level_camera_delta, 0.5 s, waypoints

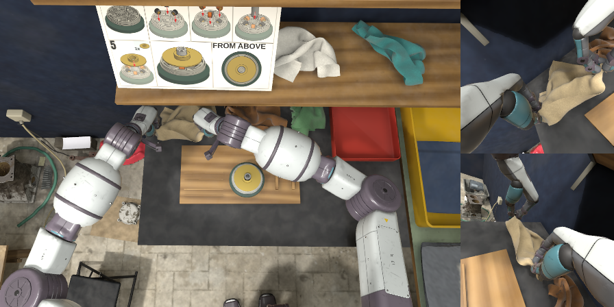R -77 1118 378, 0 100 0, -64 0 77, 0, tips 25 55 153, 30 75 154, 6 62 154. L -274 1129 391, 0 100 0, -11 0 -99, 0, tips 19 -49 153, 31 -63 155, 6 -59 153. Base. Camera 1209, 0 97 26, 100 0 0

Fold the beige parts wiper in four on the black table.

R500460430500500500500t498515494i500493498m501495497 L480450430500513499500t504481493i498515494m500502499 B500500500
